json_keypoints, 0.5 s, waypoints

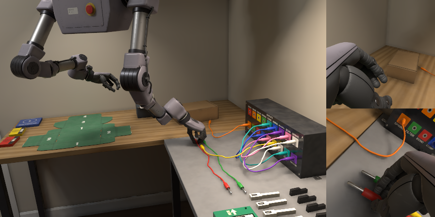R 243 -333 14, 8 4 -100, 55 -83 1, 6, tips 15 36 124, 21 58 125, 5 56 124, -11 40 59, -27 38 54. L 258 131 253, 11 -66 -75, -97 8 -21, 22, tips 15 -28 124, 22 -65 125, 5 -66 125, -11 -40 66, -27 -38 59. Base. Camera -1009 -811 596, 85 44 -29, 44 -89 -6
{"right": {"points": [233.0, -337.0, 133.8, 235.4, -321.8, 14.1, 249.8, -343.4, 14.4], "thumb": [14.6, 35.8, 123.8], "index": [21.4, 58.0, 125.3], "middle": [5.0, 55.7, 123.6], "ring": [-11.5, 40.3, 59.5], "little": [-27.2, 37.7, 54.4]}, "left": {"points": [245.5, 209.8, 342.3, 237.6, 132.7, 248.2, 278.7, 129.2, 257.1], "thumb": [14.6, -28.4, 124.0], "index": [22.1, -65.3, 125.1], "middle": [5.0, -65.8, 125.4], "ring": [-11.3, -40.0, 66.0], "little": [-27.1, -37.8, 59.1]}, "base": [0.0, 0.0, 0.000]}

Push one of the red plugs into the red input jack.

{"right": {"points": [233.3, -337.8, 157.1, 237.5, -325.2, 37.4, 248.3, -342.1, 37.7], "thumb": [19.8, 69.1, 107.1], "index": [20.4, 40.2, 118.0], "middle": [5.0, 42.0, 116.1], "ring": [-11.5, 41.4, 56.7], "little": [-27.3, 39.5, 51.4]}, "left": {"points": [245.6, 209.8, 342.3, 237.6, 132.8, 248.2, 278.8, 129.3, 257.2], "thumb": [14.4, -28.5, 124.7], "index": [22.0, -65.3, 125.1], "middle": [5.0, -66.5, 124.5], "ring": [-11.3, -40.0, 66.1], "little": [-27.2, -38.1, 58.6]}, "base": [0.1, 0.0, 0.000]}
